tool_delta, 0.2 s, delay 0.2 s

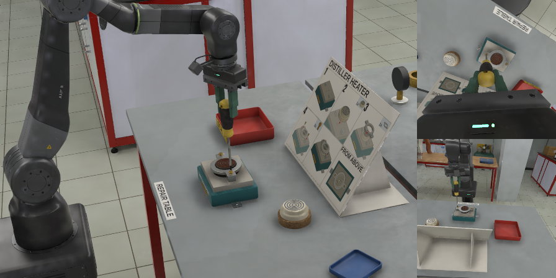R -6 748 1604, 2 100 1, -70 1 72, 31. Base. Camera 1007, -3 46 89, 100 7 0

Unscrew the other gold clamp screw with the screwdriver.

R501497499502501606469 B500500500
